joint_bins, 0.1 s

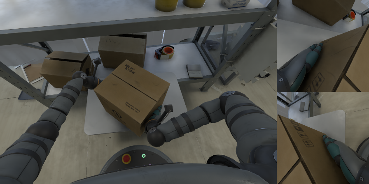R joints 50 33 -115 118 -5 -89 -124, 367 -79 379, 81 44 -38, 4 -70 -71, 27, tips 55 104 74, 26 141 100, 4 151 105, -18 145 98, -40 123 85. L joints 39 17 -39 54 76 -69 43, 470 21 378, -46 -79 -40, -68 2 74, 29, tips 55 -104 74, 27 -143 97, 4 -153 102, -18 -145 97, -40 -124 85. Torso joints 334. Camera 120 -10 959, 50 -8 -86, -15 -99 0

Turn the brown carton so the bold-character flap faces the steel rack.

129 125 130 126 130 128 127 73 128 128 128 128 128 128 128 128 128 128 128 128 128 128 128 125 129 127 134 127 129 132 79 128 128 128 128 128 128 128 128 128 128 128 128 128 128 128 128
